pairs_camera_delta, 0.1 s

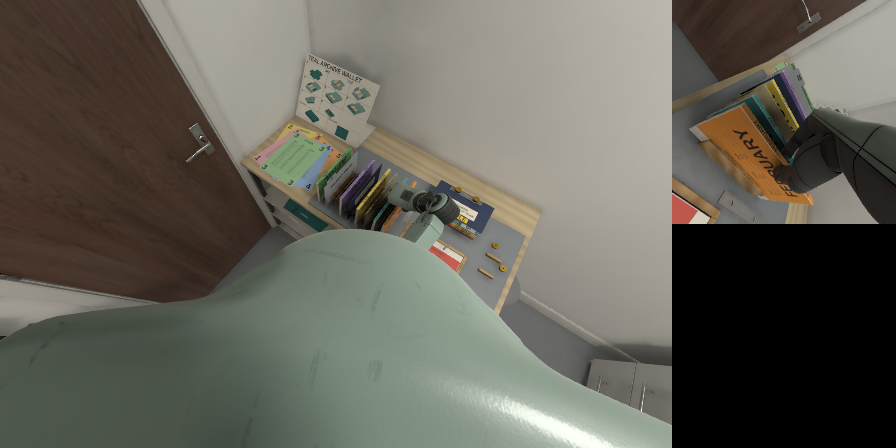R 249 -79 901, 27 6 96, -80 -54 26, 0, tips 20 46 148, 22 68 150, 8 52 84, -14 48 75. Base. Camera 1737, 0 -43 -90

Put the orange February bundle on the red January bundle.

position x=+3 y=-16 z=-41 rotation rx=+0.0 ry=+0.5 rz=-0.8 grip=+1 thumb thumb_x=+4 thumb_y=+30 thumb_z=-14 index index_x=+6 index_y=-30 index_z=-15 middle middle_x=+0 middle_y=+0 middle_z=-4 ring ring_x=+0 ring_y=+0 ring_z=-3 | base forward=+0 left=+0 turn_left=+0.0
